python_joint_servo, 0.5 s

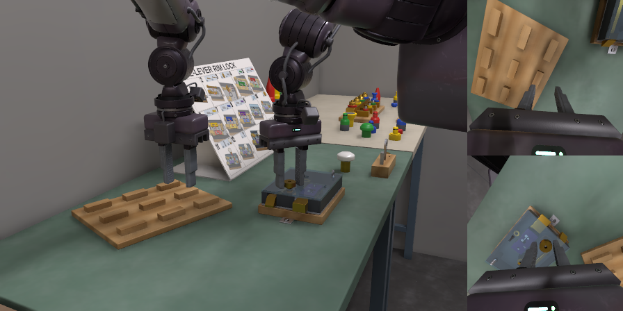R joints 117 -14 -121 100 -48 20 -137, 347 105 917, -1 1 -100, 33 94 0, 32. L joints 114 59 -123 109 -74 7 70, 446 297 943, 0 -1 -100, -93 -37 1, 39. Torso joints 746. Base. Camera -214 708 1208, 74 -61 -28, -64 -77 -2
right.servo_j([2.048, -0.238, -2.118, 1.749, -0.834, 0.348, -2.386])
right.gripper.move(0.032)
left.servo_j([1.981, 1.028, -2.153, 1.908, -1.286, 0.125, 1.217])
left.gripper.move(0.039)
torso.move(0.746)
base.move(0.000, 0.000, 0.000)

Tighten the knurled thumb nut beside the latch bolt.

right.servo_j([2.123, -0.282, -2.177, 1.756, -0.726, 0.399, -2.851])
right.gripper.move(0.000)
left.servo_j([1.981, 1.027, -2.153, 1.907, -1.286, 0.125, 1.217])
